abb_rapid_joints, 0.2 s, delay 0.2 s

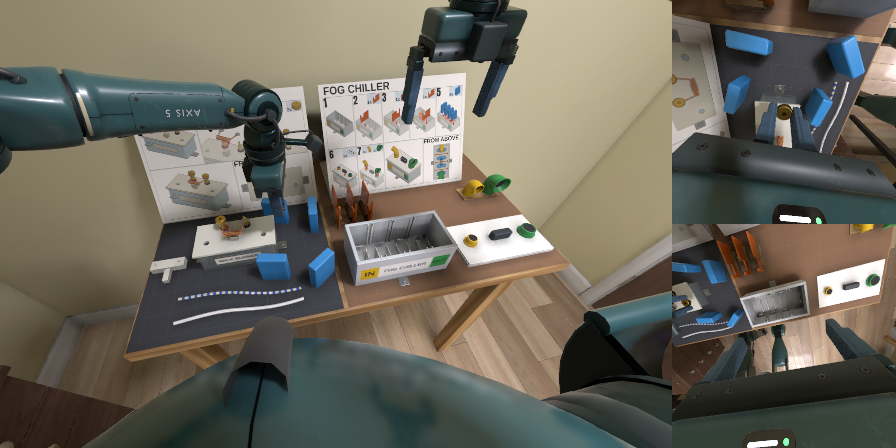R joints 124 49 -105 93 -67 101 -137, 458 -262 345, -1 0 -100, 0 -100 0, 110. L joints 102 9 -114 73 -72 73 142, 519 17 143, 0 0 -100, -99 13 0, 20. Torso joints 401. Base. Camera 106 -17 525, 66 -14 -74, -21 -98 0
T_ROB_R: MoveAbsJ [124.1,49.0,-104.7,93.1,-66.9,100.6,-136.5], vmax, fine, tool0;
T_ROB_R: g_MoveTo 110.0;
T_ROB_L: MoveAbsJ [102.1,8.5,-113.5,73.0,-71.5,73.3,141.6], vmax, fine, tool0;
T_ROB_L: g_MoveTo 19.9;
Set_torso [400.8];
Set_base [0.0,0.0,0.0];

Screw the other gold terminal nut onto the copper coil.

T_ROB_R: MoveAbsJ [124.0,49.1,-104.7,93.2,-67.1,100.4,-136.5], vmax, fine, tool0;
T_ROB_L: MoveAbsJ [103.3,15.2,-117.2,71.1,-69.4,73.0,150.2], vmax, fine, tool0;
T_ROB_L: g_MoveTo 9.6;
Set_torso [402.1];
